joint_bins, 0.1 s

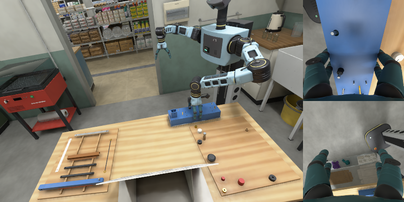R joints 111 87 -98 126 -81 101 69, 362 -341 239, 0 0 -100, -87 50 0, 112, tips 19 -66 131, 19 66 131, -19 66 131, -19 -66 131. L joints 87 61 -106 109 -99 71 123, 440 257 55, 2 -1 -100, 29 96 0, 97, tips 18 56 132, 19 -57 132, -19 -57 132, -19 56 132. Torso joints 720. Base. Camera 925 904 770, -23 -77 -60, -91 39 -14

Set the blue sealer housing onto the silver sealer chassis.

128 128 128 128 128 128 128 255 128 128 128 128 128 128 128 128 128 128 128 128 128 128 128 128 128 128 128 222 128 133 128 128 121 127 128 121 127 128 135 127 128 128 128 128
